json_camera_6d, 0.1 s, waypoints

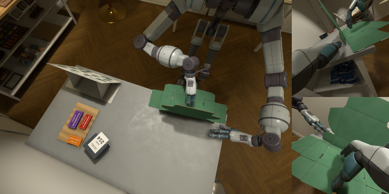R 331 -5 1069, 23 48 85, -24 87 -43, 110, tips 21 -7 153, 30 123 155, 6 124 154. L 546 270 1018, -18 27 95, 97 19 13, 34, tips 72 -128 92, 38 -177 120, 6 -187 129. Base. Camera 1893, -5 -38 -93
{"right": {"position": [0.331, -0.005, 1.069], "rotation": [0.943, 0.101, -0.317, -0.237, 0.873, -0.427], "gripper": 0.110, "thumb": [0.021, -0.007, 0.153], "index": [0.030, 0.123, 0.155], "middle": [0.006, 0.124, 0.154]}, "left": {"position": [0.546, 0.270, 1.018], "rotation": [0.149, -0.943, 0.297, 0.972, 0.195, 0.129], "gripper": 0.034, "thumb": [0.072, -0.128, 0.092], "index": [0.038, -0.177, 0.120], "middle": [0.006, -0.187, 0.129]}, "base": [0.000, 0.000, 0.000]}

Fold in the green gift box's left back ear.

{"right": {"position": [0.324, -0.004, 1.070], "rotation": [0.984, 0.080, -0.157, -0.141, 0.893, -0.428], "gripper": 0.110, "thumb": [0.021, -0.008, 0.153], "index": [0.030, 0.123, 0.155], "middle": [0.006, 0.124, 0.155]}, "left": {"position": [0.546, 0.271, 1.018], "rotation": [0.144, -0.946, 0.291, 0.973, 0.189, 0.134], "gripper": 0.033, "thumb": [0.072, -0.128, 0.092], "index": [0.037, -0.177, 0.120], "middle": [0.006, -0.190, 0.125]}, "base": [0.000, 0.000, 0.000]}
